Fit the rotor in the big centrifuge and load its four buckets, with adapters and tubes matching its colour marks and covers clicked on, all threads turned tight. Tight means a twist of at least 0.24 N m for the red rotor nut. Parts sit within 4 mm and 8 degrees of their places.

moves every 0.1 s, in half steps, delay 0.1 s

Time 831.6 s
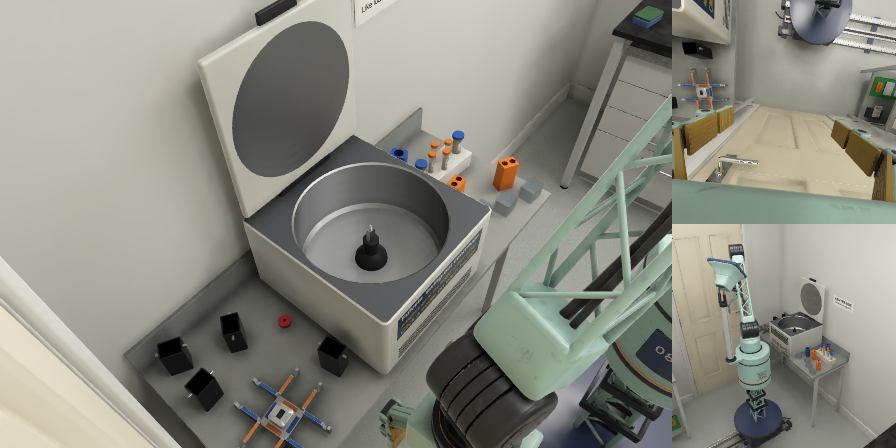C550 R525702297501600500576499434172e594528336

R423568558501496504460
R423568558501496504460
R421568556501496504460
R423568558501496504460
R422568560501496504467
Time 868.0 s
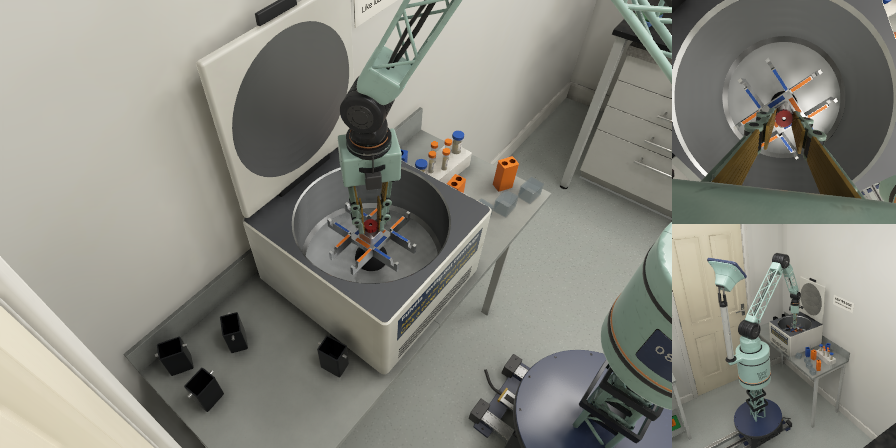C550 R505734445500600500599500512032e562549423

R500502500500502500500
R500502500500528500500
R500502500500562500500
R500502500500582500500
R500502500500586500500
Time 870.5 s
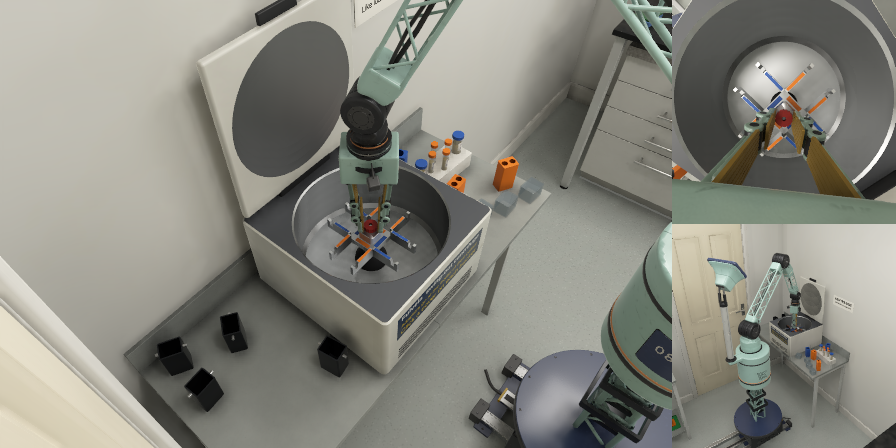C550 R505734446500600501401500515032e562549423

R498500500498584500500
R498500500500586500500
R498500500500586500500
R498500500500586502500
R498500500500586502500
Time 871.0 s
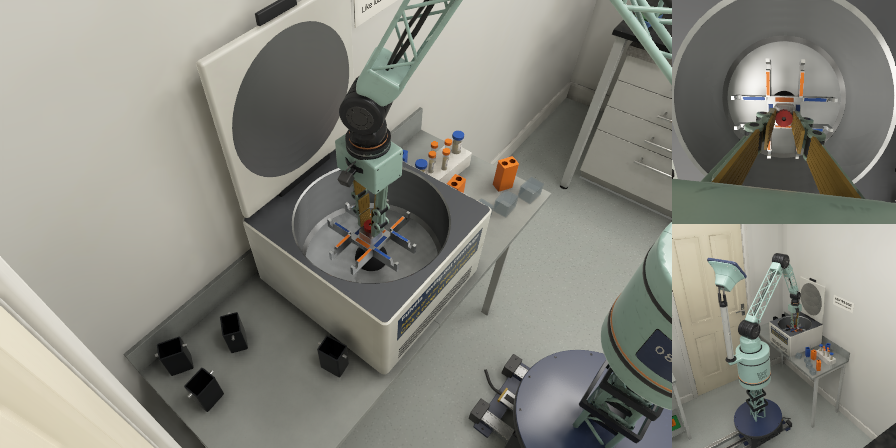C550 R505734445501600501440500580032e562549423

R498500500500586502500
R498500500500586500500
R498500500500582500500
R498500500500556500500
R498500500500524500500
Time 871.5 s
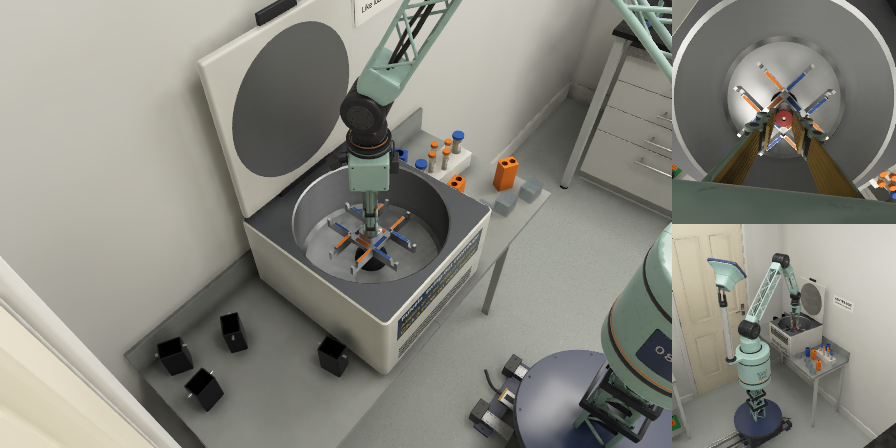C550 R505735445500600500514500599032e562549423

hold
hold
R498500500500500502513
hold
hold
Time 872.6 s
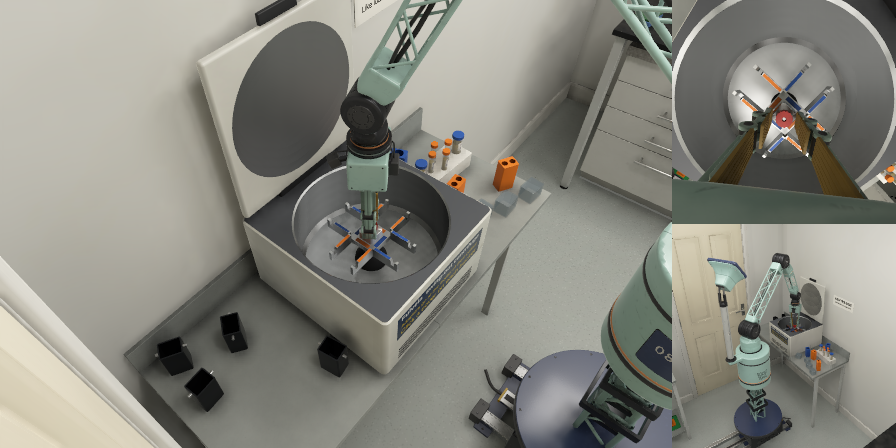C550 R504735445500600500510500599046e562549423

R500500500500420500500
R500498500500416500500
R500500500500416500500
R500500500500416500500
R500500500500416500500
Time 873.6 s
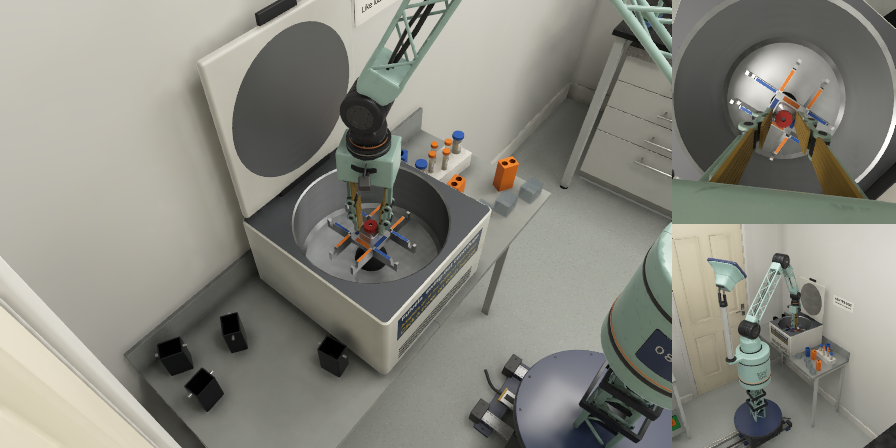C550 R504735445500600500402500522046e562549423

R500500500500416500500
R502500500500416500500
R500500500500416500500
R500500500500416500500
R500500500500416500500
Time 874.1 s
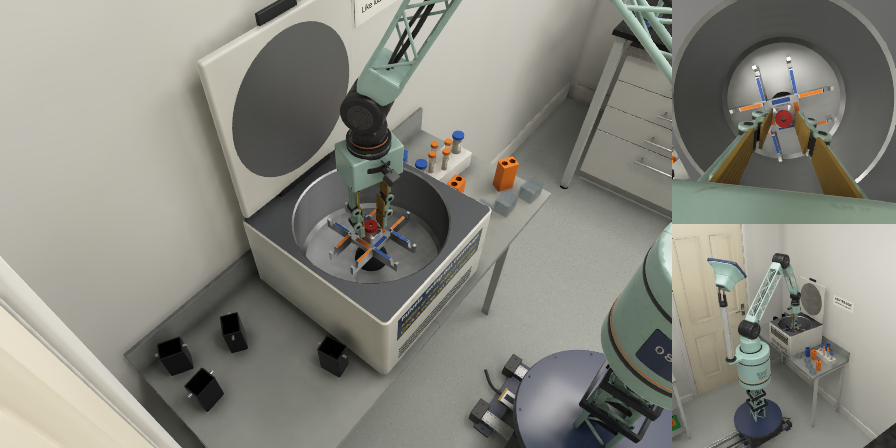C550 R505735445500600500415500448046e562550423

R500500500500416500500
R500500500500416500500
R500500500500416500500
R500500500500416500500
R500500500500416500500
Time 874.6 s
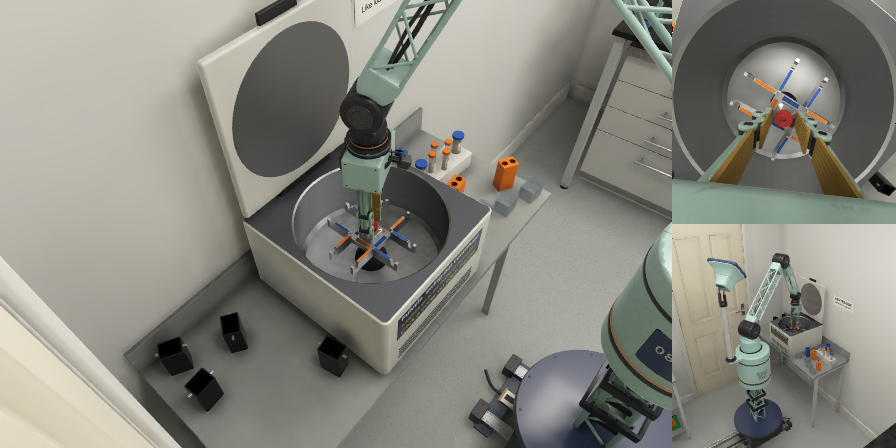C550 R505735445500600500475500403046e562550423

R500500500500416500500
R500500500500416500500
R500500500500416500500
R500500500500416500500
R500500500500416500500
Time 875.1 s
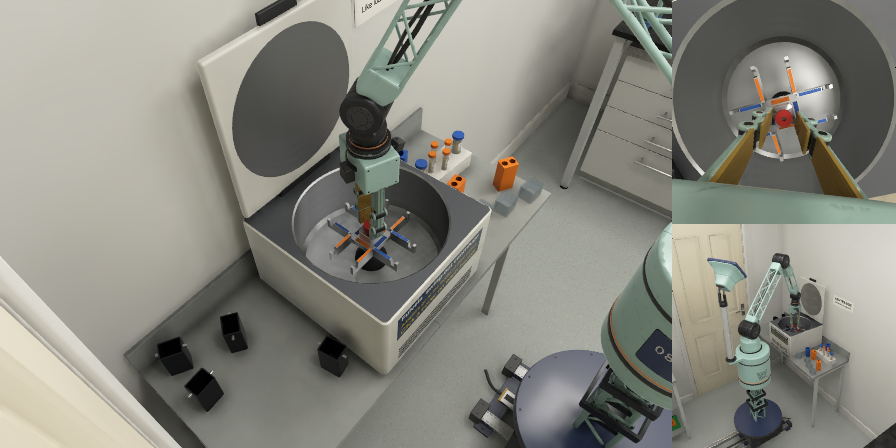C550 R504735445500600500550500413046e562550423

R500500500500418500500
R500500500500416500500
R500500500500416500500
R500500502500416500500
R500500502500418500500
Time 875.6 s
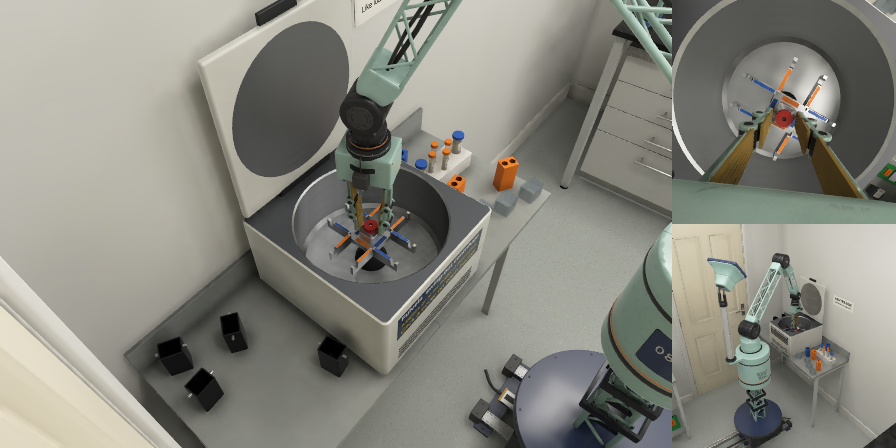C550 R504735445500600500596500472046e562550423

R500500500500444500500
R500500500500476500500
hold
R500500500500502500460
R500500500500502500460
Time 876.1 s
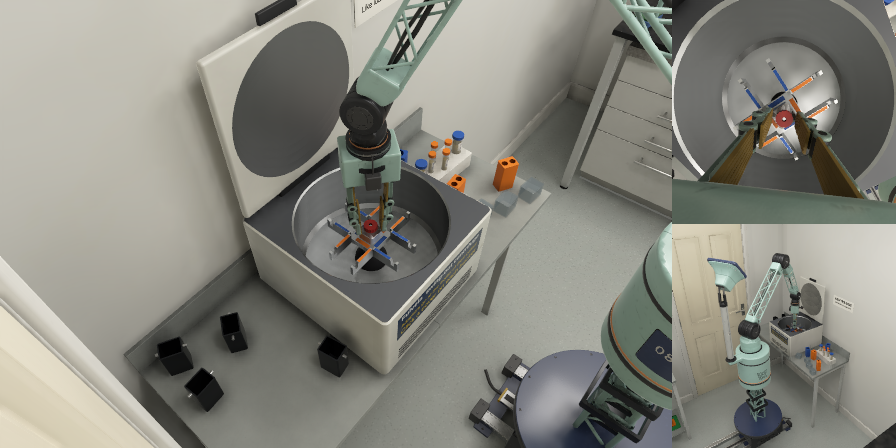C550 R504735445500600500599500512046e562550423

R500500500500500500460
R500500500500500500460
R500500500500500502490
R500500500500500502490
R500500500500502500490
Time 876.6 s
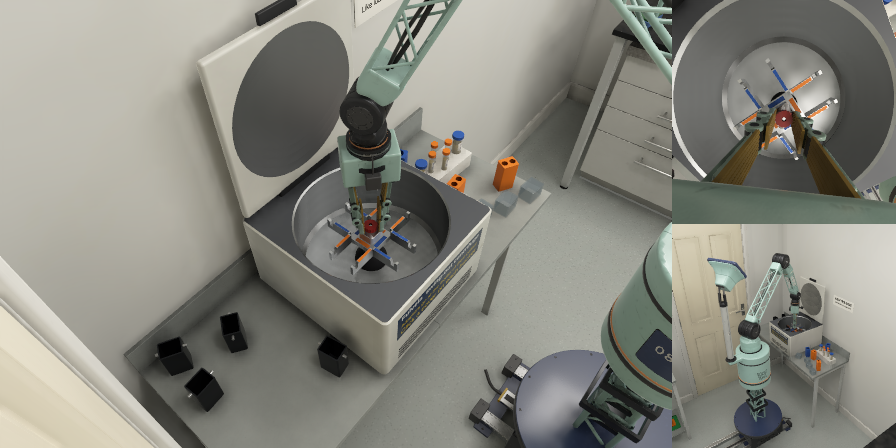C550 R505735445500600500599500512032e562549423

R500500500500528500500
R500500500500562500500
R500500500500582500500
R500500500500586500500
R500500500500586500500
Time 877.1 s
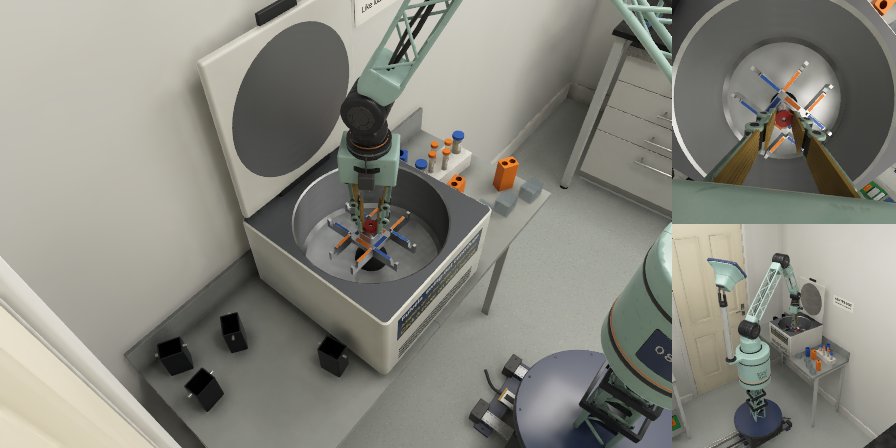C550 R505735445500600500597500475032e562549423

R500500500500586500500
R500500500500584500500
R500500500500584500500
R500500500500586500500
R500500500500586500500
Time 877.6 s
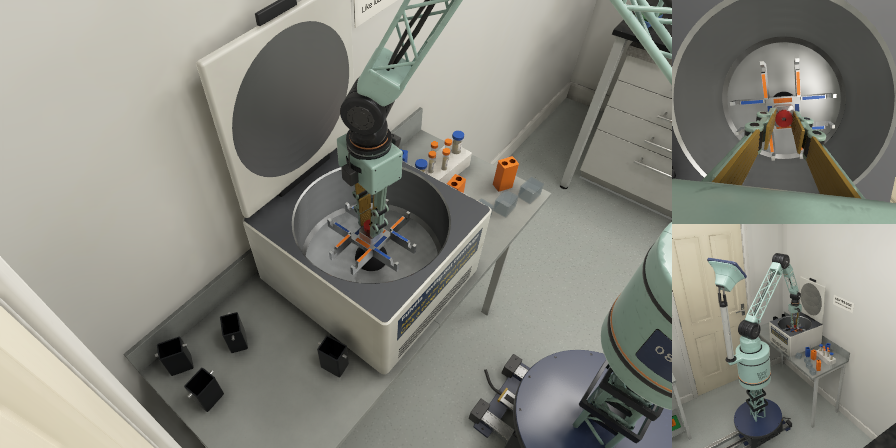C550 R505735445500600500545500411032e562550423

R500500500500586500500
R500500500500586500500
R500500500500586500500
R500500500500584500500
R500500500500584500500
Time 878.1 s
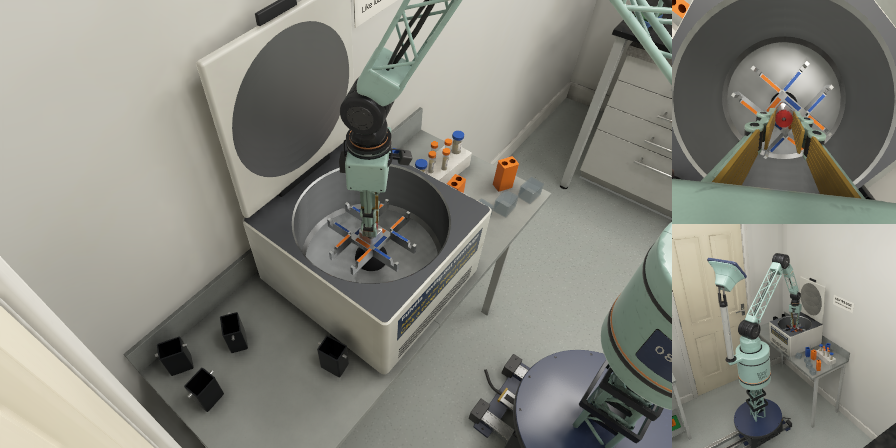C550 R505735445500600500476500403032e562550423

R500498500500586500500
R500498500500586500500
R500498500500586500500
R500498500500586500500
R500498500500586500500
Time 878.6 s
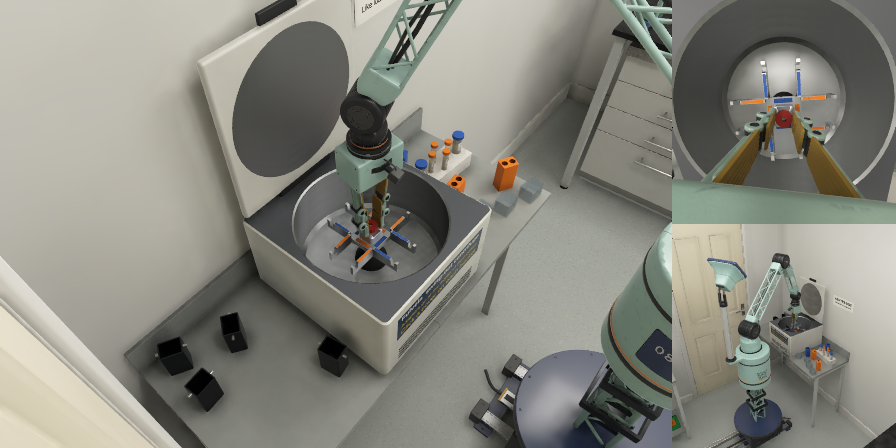C550 R505735445500600500411500454032e562550423

R500498500500586500500
R500498500500586500500
R500498500500586500500
R500498500500584500500
R500498500500586500500
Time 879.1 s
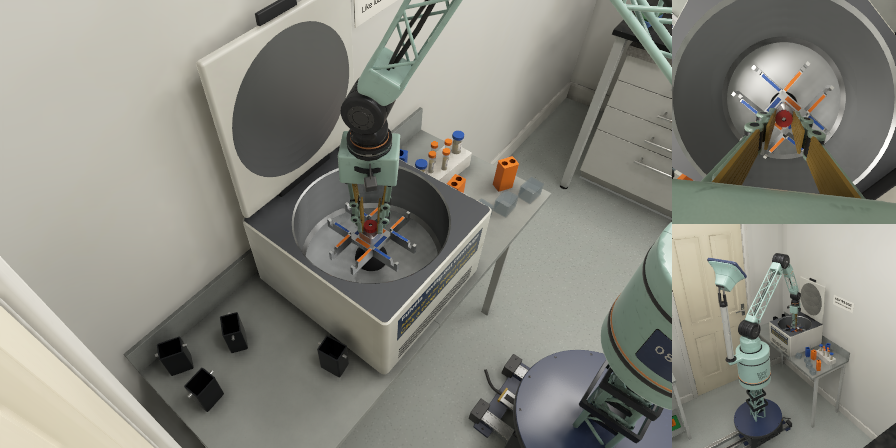C550 R505735445500600500403500522032e562549423

R500498500500586500500
R500498500500584500500
R500498500500584500500
R500498500500586500500
R500498500500586500500
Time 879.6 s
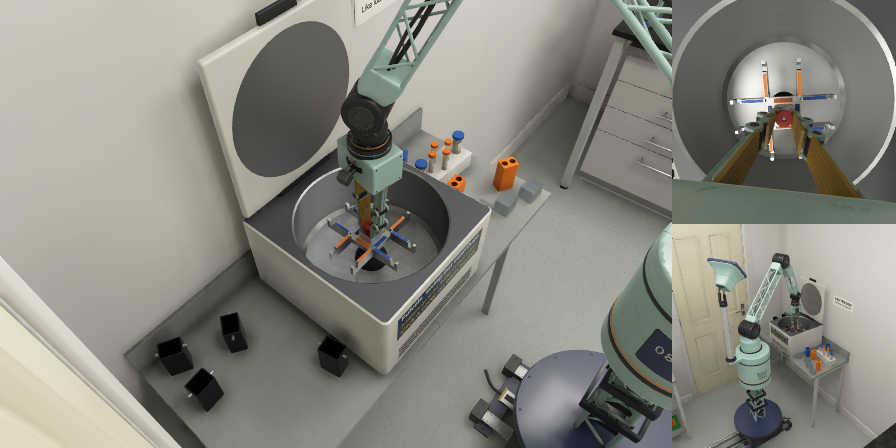C550 R505735445500600500446500584032e562549423

R500498500500586500500
R500498500500584500500
R500498500500558500500
hold
hold
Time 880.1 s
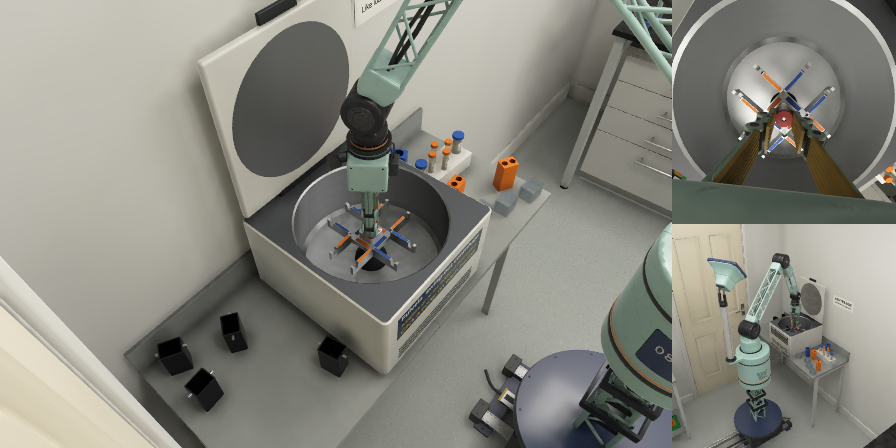C550 R505735445500600500514500599032e562550423

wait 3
R500496500
hold
hold
R500496500498500500514
hold
hold
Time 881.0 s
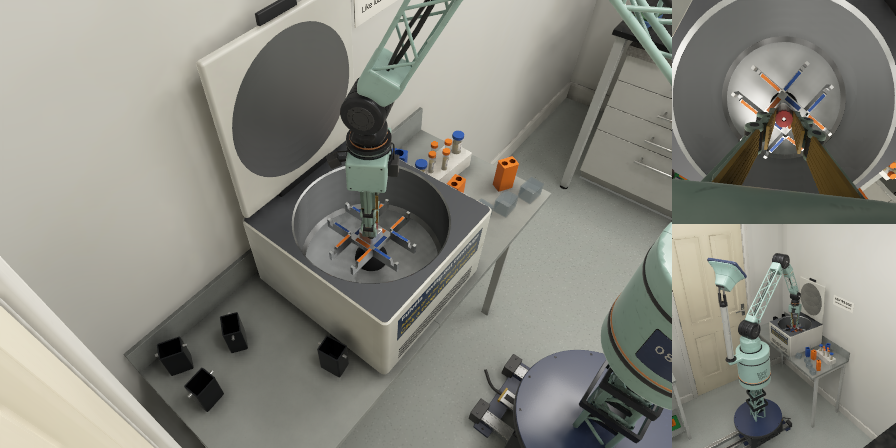C550 R504735445500600500516500599034e562550423

R500496500500500500500
hold
hold
R500502500500498500500
R500502500500488500500
R500502500500472500500
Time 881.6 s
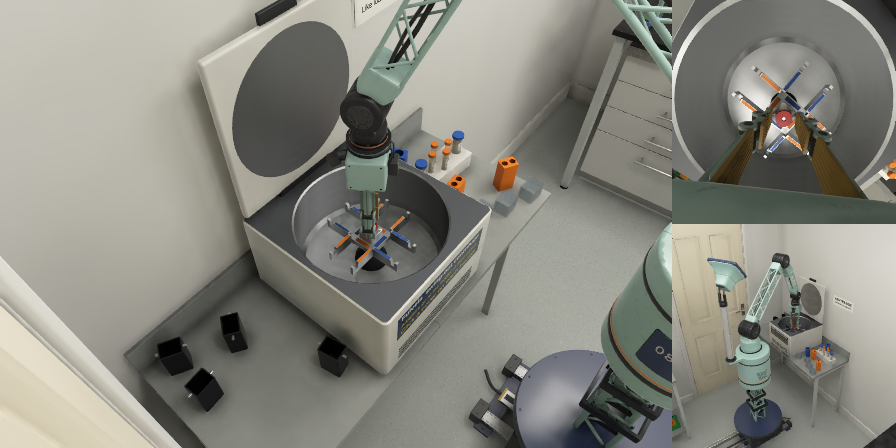C550 R504734445500600500515500599046e562549423

R500500500500448500500
R500500500500428500500
R500500500500418500500
R500500500500418500500
R500500500500418500500
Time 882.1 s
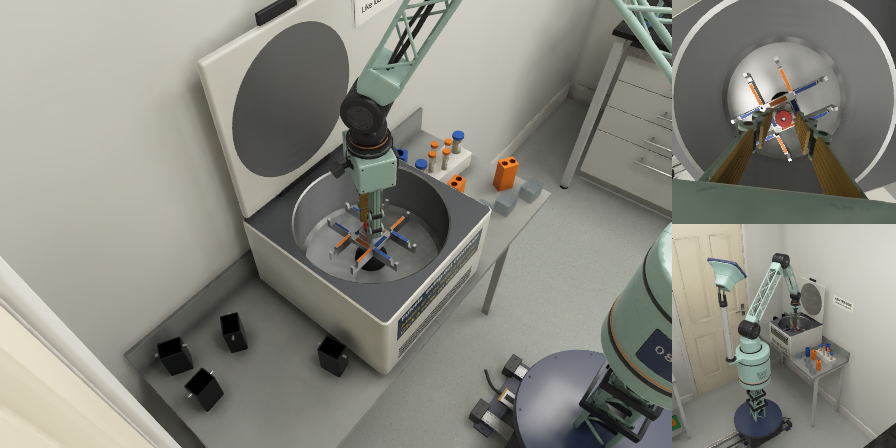C550 R504735445500600500459500591046e562549423

R500500500500418500500
R500500500500420500500
R500500500500420500500
R500500500500418500500
R500500500500418500500
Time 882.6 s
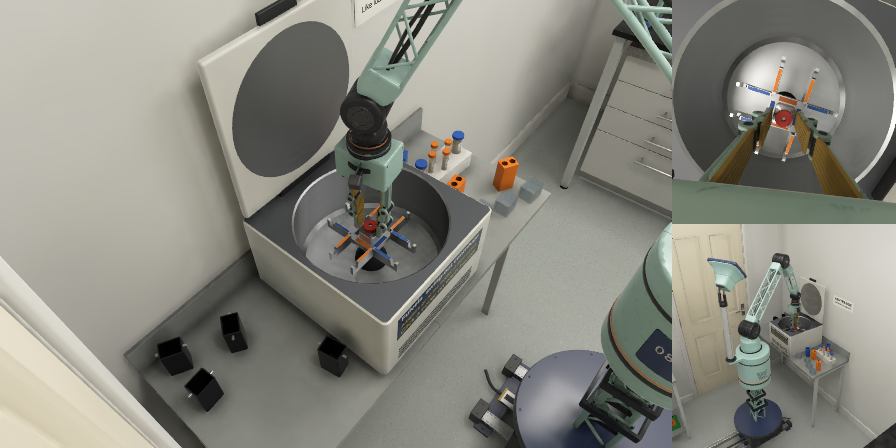C550 R504735445500600500412500547046e562549423

R500500500500420500500
R500500500500420500500
R500500500500418500500
R500500500500418500500
R500500500500420500500
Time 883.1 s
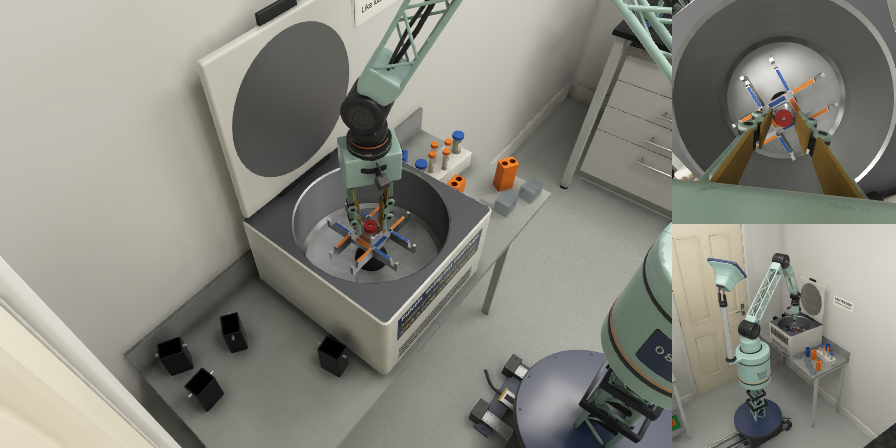C550 R504735445500600500406500467046e562549423

R500500500500420500500
R500500500500418500500
R500500500500418500500
R500500500500418500500
R500500500500418500500
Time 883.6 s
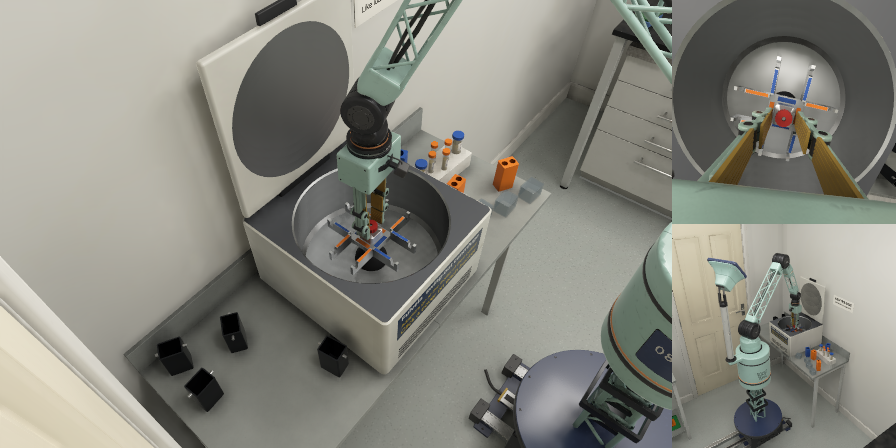C550 R504735445500600500452500412046e562549423

R500500500500420500500
R500500500500420500500
R500500500500418500500
R500500500502418500500
R500500500502418500500
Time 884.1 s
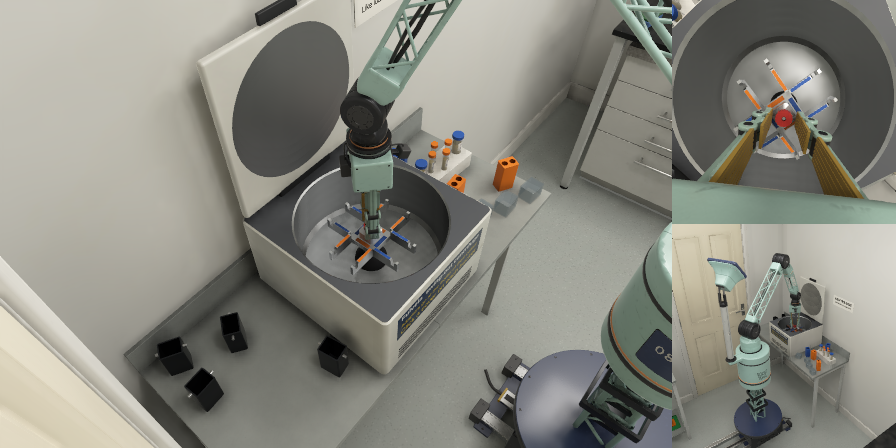C550 R504735445500600500517500401046e562550423

R500500500500420500500
R500500500500420500500
R500500500500418500500
R500500500500418500500
R500500502500420500500
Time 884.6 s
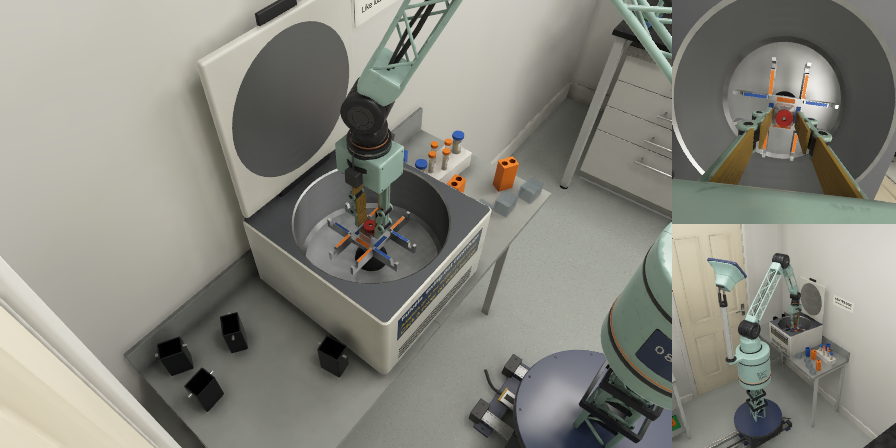C550 R504735445500600500579500439046e562549423

R500500500500420500500
R500500500500418500500
R500500500500418500500
R500500500500418500500
R500500500500420500500
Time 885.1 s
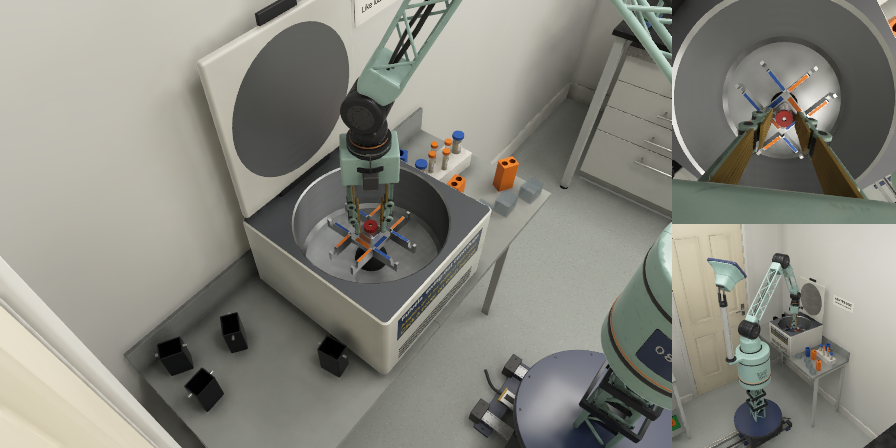C550 R504735445500600500599500516046e562550423

R500500500500432500500
R500500500500462500500
R500500500500488500500
hold
R500500500500500500460
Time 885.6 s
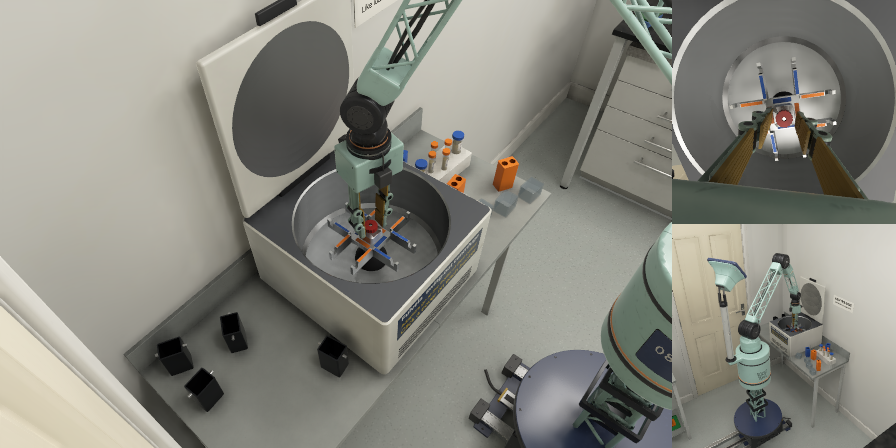C550 R504735445500600500585500553046e562550423

R500500500500500500460
R500500500500502500460
R500500500
R500500500500500500462
hold
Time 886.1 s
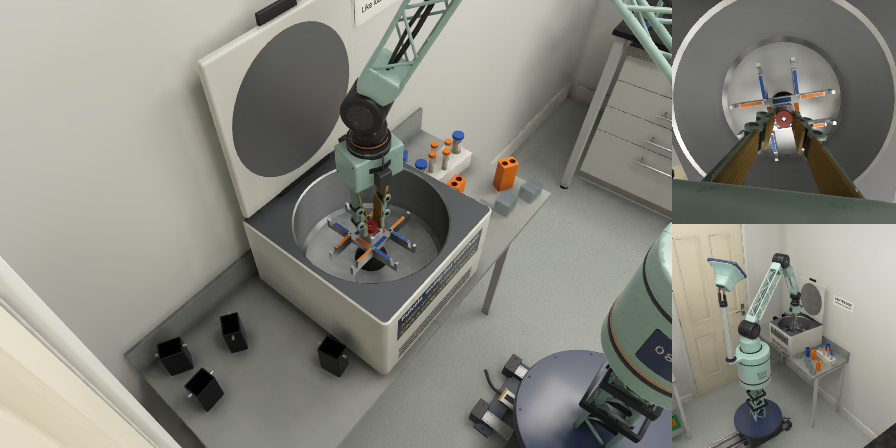C550 R505735445500600500585500552033e562550423

hold
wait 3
R500500500500534500500
R500500500500570500500
R500498500500586500500
R500498500500586500500
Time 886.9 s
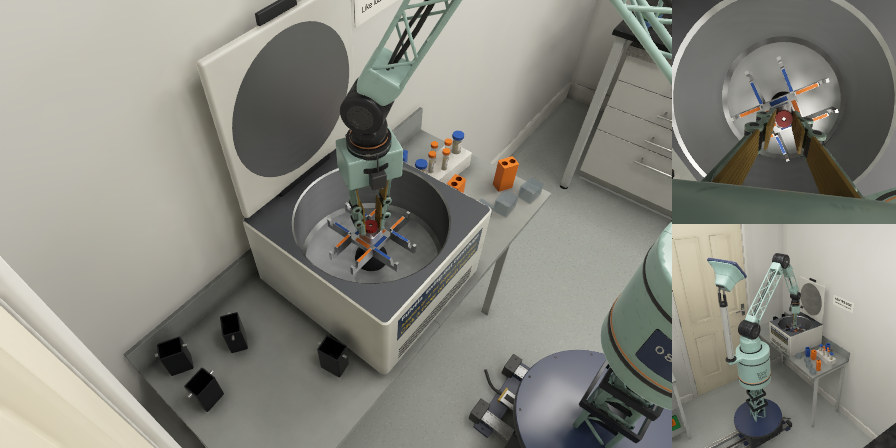C550 R505735445500600500597500523032e562550423

R500498500500584500500
R500498500500584500500
R500498500500586500500
R498498500500586500500
R498498500500586500500
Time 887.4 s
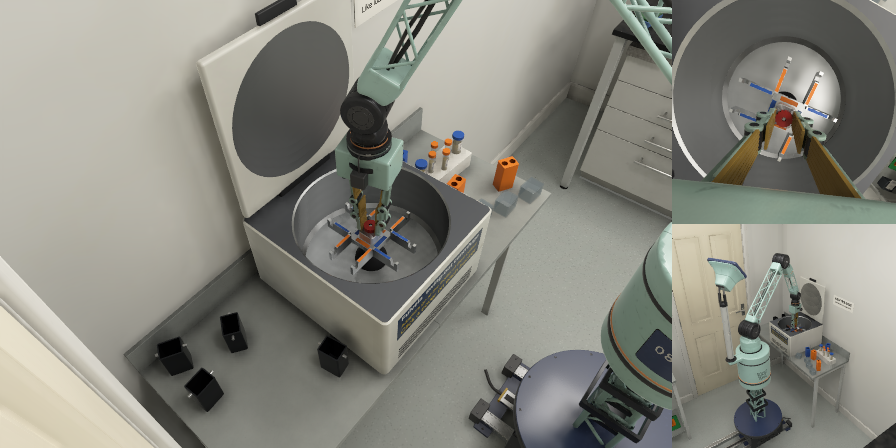C550 R505735445500600500586500448032e562550423

R498498500500586500500
R498498500500586500500
R498498500500584500500
R498498500500586500500
R498498500500586500500
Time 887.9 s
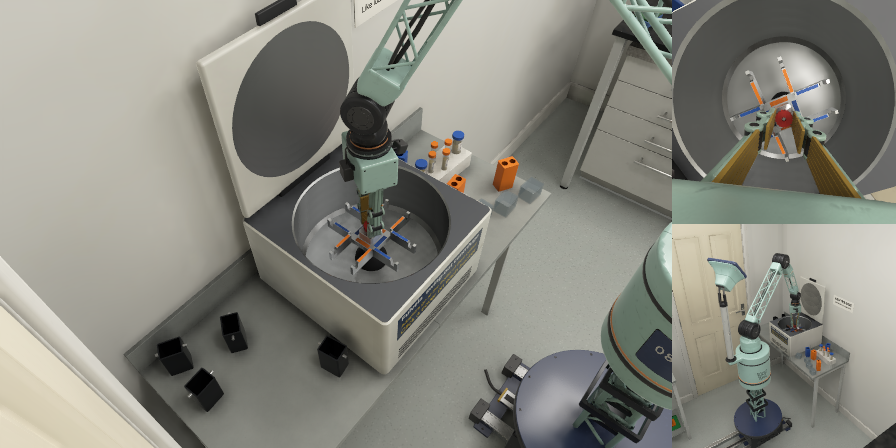C550 R505735445500600500517500401032e562550423

R498498500500586500500
R498498500500586500500
R498498500500586500500
R498498500500584500500
R500498500500584500500
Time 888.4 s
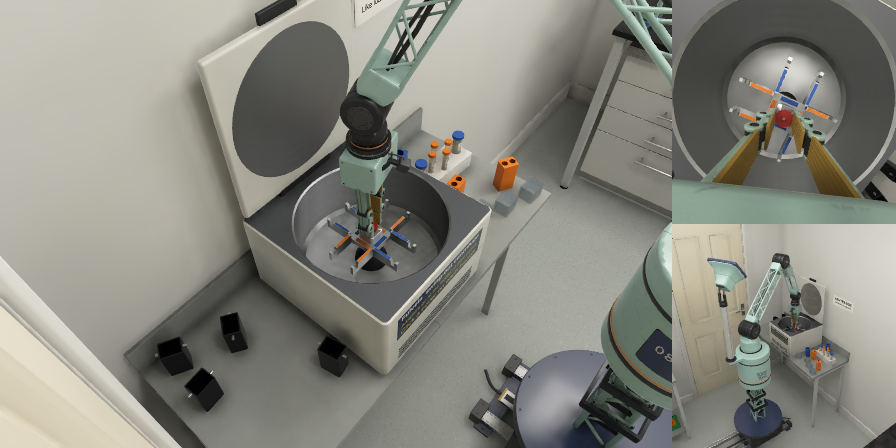C550 R505735445500600500449500414032e562550423

R500498500500586500500
R500498500500586500500
R500498500500586500500
R500498500500586500500
R500498500500586500500
